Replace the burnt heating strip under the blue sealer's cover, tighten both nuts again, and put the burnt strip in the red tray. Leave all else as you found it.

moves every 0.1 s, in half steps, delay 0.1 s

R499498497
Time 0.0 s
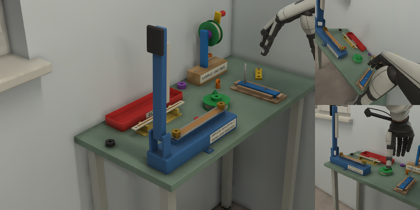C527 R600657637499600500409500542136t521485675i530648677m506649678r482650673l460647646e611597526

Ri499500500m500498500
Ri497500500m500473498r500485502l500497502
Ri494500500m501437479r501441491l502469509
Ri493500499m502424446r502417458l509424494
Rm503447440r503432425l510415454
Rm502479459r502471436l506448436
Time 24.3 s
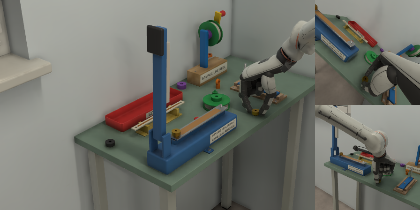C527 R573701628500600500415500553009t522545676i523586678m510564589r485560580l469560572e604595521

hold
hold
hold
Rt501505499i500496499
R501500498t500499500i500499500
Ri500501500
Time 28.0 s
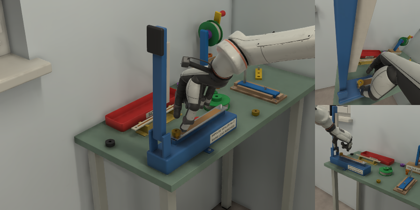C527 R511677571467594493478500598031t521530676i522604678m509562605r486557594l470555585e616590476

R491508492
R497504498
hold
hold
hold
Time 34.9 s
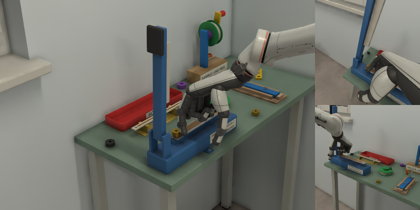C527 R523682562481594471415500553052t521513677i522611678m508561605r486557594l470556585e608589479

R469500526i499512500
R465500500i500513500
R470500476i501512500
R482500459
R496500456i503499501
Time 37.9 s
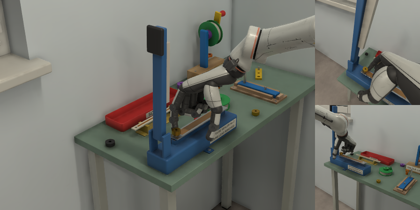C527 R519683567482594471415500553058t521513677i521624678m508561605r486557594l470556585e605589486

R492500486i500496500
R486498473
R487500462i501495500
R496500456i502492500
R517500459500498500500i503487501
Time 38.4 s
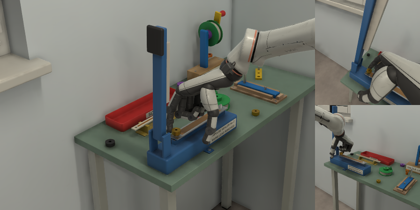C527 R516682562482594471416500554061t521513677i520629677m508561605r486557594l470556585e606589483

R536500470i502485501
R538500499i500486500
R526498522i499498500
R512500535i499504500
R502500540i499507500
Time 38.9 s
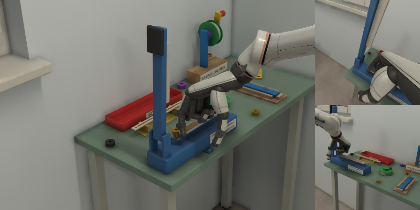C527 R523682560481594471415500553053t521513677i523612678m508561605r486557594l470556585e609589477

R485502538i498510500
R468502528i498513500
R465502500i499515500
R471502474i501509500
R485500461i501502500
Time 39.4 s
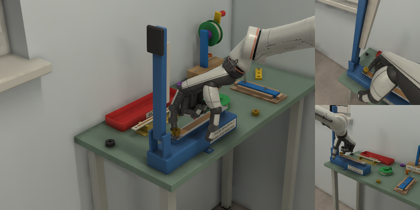C527 R517683565482594470415500553060t521513677i520628677m508561605r486557594l470556585e605589484

R496500459i502497501
R517500463i501493501
R534498473i500491501
R536500498i499489500
R527500521i499493500
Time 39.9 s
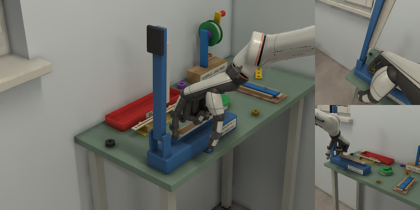C527 R521682557482594471415499553057t521513677i523622679m508561605r486557594l470556585e609589477

R513500538
R499500541i498502500
R478502543i499505499
R459500539i499510500
R466500519i500510500
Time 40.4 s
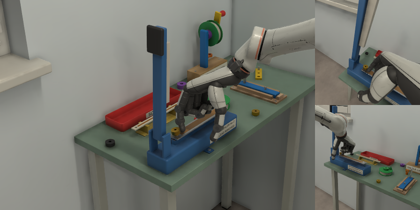C527 R519683568482594470415500553055t521513677i520618678m508561605r486557594l470556585e604588486

Ri501504500
R498498499i501500500
Ri501498500
Rt500503500i500497500
R498498499502506501500t500505500i500495500
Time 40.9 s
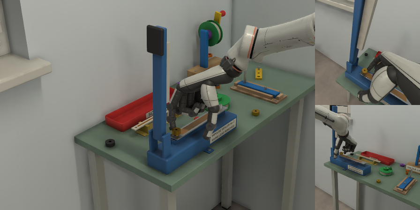C527 R517683569482594471415500553055t521514677i521620678m508561605r486557594l470556585e604588488

R496498500502514501500t500505500i500495500
R491498499500522500500t500504500i500495500
R487498499500528500500t500504500i500495500
R485498498500530500500t500504500i500495500
R483498497503534499500t500504500i500495500
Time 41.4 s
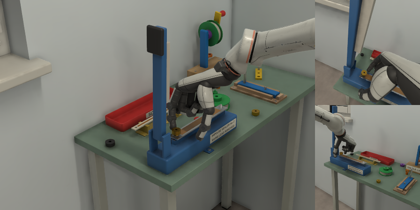C527 R514682569476594475428500570044t522521677i521611678m508561605r486557594l470556585e607589482

R483498497503536499500t500504500i500495500
R482496499502534501500t500504500i500495500
R484498500502528501500t500504500i500495500
R487498499502524501500t500504500i500495500
R492498498500518500500t500505500i500496500
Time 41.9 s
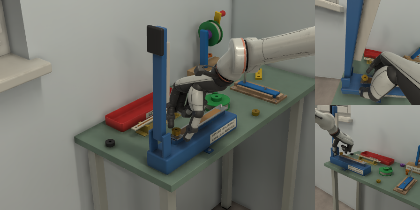C527 R510682569470594483450500587036t522526677i522605678m508561605r486557594l470556585e611589478

R496498500500510500500t500505500i500496500
R497498501t500505500i500496500
R498500499500502500500t500504500i500496500
Rt500504500i499495500
Rt500504500i499495500
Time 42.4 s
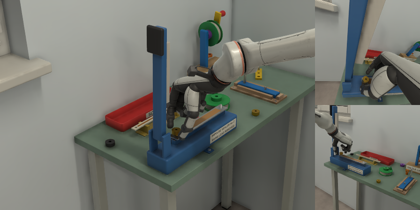C527 R508682569469594485456500590026t521533677i522600678m508561605r486557594l470556585e613590478

Rt500504500i500495500
Rt500504500i500494500
Rt500504500i500494500
Rt500504500i500494500
Rt500505500i500494500
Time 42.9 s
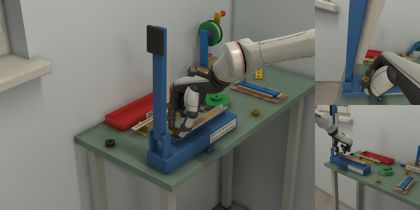C527 R509682569469594485456500590015t522540677i522591678m508561605r486557594l470556585e613590478

R502498501500498500500t499505500i500494500
R502500501500486500500t500505500i501494500
R499500502500472500500t500501499i500497499
R499500502498466499500t500504499i500494498m500500499r500500499l500500499
R499498502498464499500t501508498i501490497m501500496r500500496l500500496
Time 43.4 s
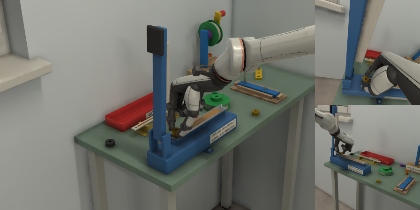C527 R509682569472594481444500583010t522543677i522587679m508561605r486557594l470556585e611589479

R499496502500464500500t501509498i502489497m501500495l501500496
R498494503499464502500m500500495r500500496l501501496
R496492502499464502500m500500495r500500496l501501496
R497494501499464502500m500500496r500500496
R500496500499476502500i501490497m500500496r500501496l500501497
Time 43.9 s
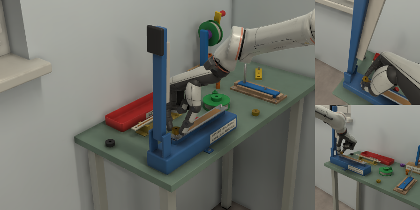C527 R508681569480594473419500559008t522544677i523586678m509562598r486557587l470557578e604588488

Rm500500496r499501496l500501497
hold
Rm500500496r499501496l500501497
R502498501
R500492500m500501497r500502498l500501498
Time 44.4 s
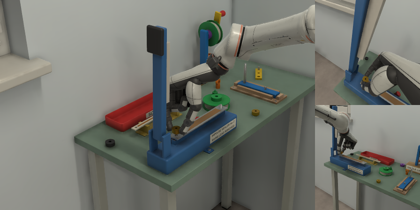C527 R508681569481594471415499553009t522544677i522586678m509562592r486558581l469558574e602589491

R500484500
R509480505m500502498r500502499l500501499
R518482513
R535486527
R552492542
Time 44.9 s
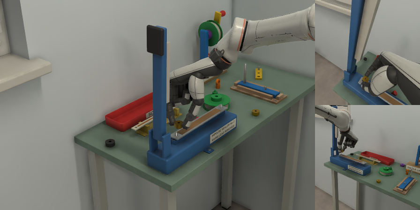C527 R511677571481594471415499553010t522544677i522586678m510564589r486560580l469560572e602588490

R568498554498500499500
R576500560
R580500565
R580500565
R580500565
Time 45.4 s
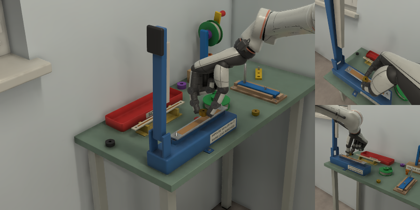C527 R533676589481594471415499553010t522544677i522586678m510564589r486560580l469560572e601589498

R578500564
R579500562
R579500562
R578500564
R578502564
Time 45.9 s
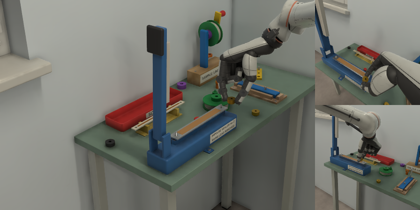C527 R552676605481594471415499553010t522544677i522586678m510564589r486560580l469560572e602591509

R569524556
R557552545
R537574528
R518582513
R507572504
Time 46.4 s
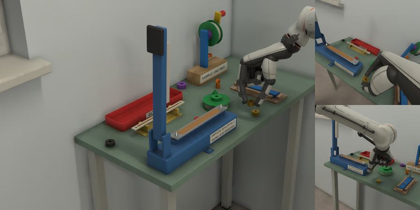C527 R568691618481594470415500553010t522544677i522586678m510564589r486560580l469560572e606597526

R502554501
R499534497
R499524497
R499512497
hold
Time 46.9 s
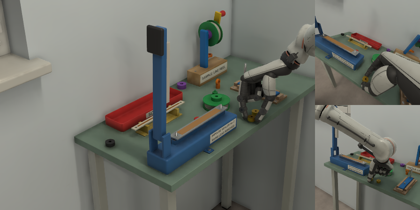C527 R568701618481594471415500553010t522544677i522586678m510564589r486560580l469560572e606599530

hold
hold
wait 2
R500500500t500506498i500494498
Rt500501500i500499500
Rt500499500i500501500
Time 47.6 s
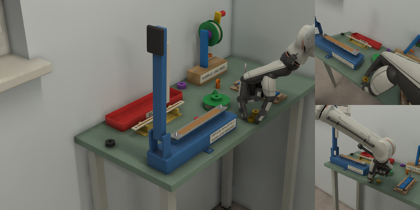C527 R568701618482594471415500553010t522544676i522586678m510564589r486560580l469560572e606599530

Rt500499500i500501500
Rt500498500i500502500
R499496497t500497500i500502500
R499482497t500494500i500507500m500498504r500499502l501498503
R499464497504500498500t500496500i499506500m500499505r500499505l500498504
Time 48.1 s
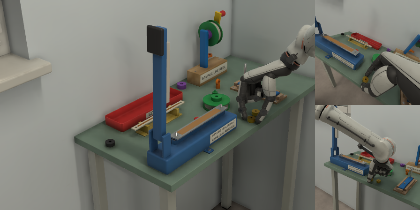C527 R568701618482594471415500553015t522540677i522589679m510564589r486560580l469560572e606599530

R498450496511500493500t500499500m499498511r500499505l501497508
R497444494519500488500m499500507r500498509l500499505
R497440494525500485500m500500504l500500504
R495436493526500483500m500500503r500499507l501500502
R495444493523500484500m500500503r500500503l501500502
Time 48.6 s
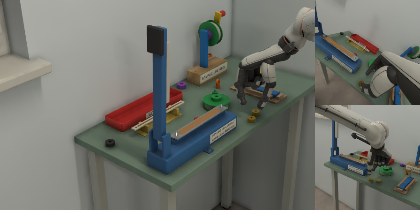C527 R568685618493599489416500554019t522538677i521595679m509562600r486557592l469557581e603592513

R497454494519500488500m500500503r500500502l501500502
R498468496514498492500m500500503l500500502
R499482497507498495500m500500503
R499492497504500498500m499500503l500499501
Rl501499501
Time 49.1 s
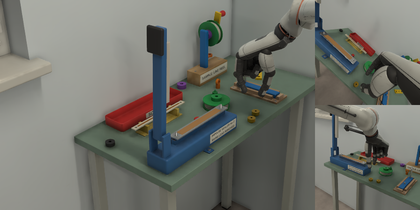C527 R568678618500600500415500553019t522538677i521595679m509562604r486557594l469556583e603590504

Rl501499501
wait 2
Rt499494501i500508501m500500506
Rt499478503i502523503m499505529
Rt499460501i506540501m498535559
Rt500456497i510541497m497567560
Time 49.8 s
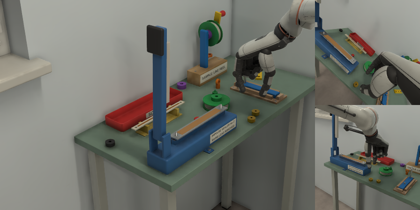C527 R568678618500600500415500553043t521523679i523613681m508563627r486557594l470555584e603590504

Rt501469495i509528495m502578537
Rt501485497i506513497m503548511
Rm503524501
hold
hold
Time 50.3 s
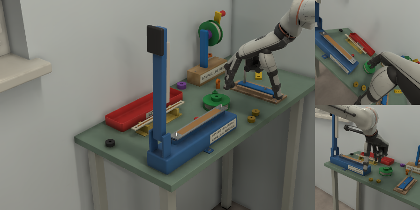C527 R568678618500600500415500553136t521484675i533649677m509647678r486557594l470555584e603590504

hold
R492498493t500505501i500491501m500494500
R484498488500502500500t500510501i500486501m500488500
R479498485t500513501i500487500m500488500
R478500482500502500500t500513500i500489500m500488500
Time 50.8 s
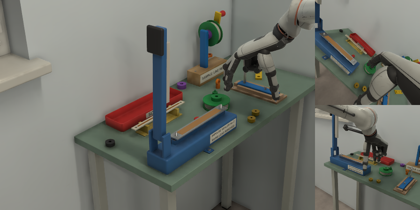C527 R566677616500600500416500554125t522493677i533637678m509640678r486557594l470555584e602589502

R471500478500504500500t500512500i500488500m500488500
R464498474500504500500t500512500i500487500m500488500
R461498472500504500500t500513500i500488500m500488500
R459500471500504500500t500511500i500488500m500488500
R458498469500504500500t500510500i500488500m500488500
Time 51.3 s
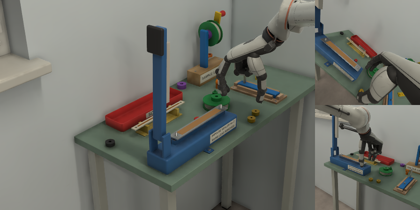C527 R558678611500600500418501557089t522511677i533619678m509623678r486557594l470555584e602589497

R455498467502504501500t500510500i500489500m500488500
R455498467502504501500t500510500i500495500m500495500
R456498468499506502500t500502500i500497500m500495500
R454500468499506502500t500502500m500497500
R455498469500504500500t499500500m500499500
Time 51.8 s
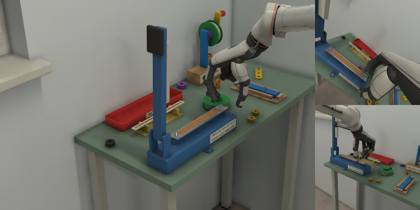C527 R545678602500600500421501561061t522525677i533606678m509608678r486557594l470555584e603588490

R458498469500504500500t500505500i500497500m500498500r500500498l500500498
R461500472502506501500t500501500i501500500m500500501r499500500l500500501
R462500473501506503500t500504500i500499500m500497500r500500499l501500500
R466498475499506502500t500501500i500502500m500499500r500500501l500500501
R471500478
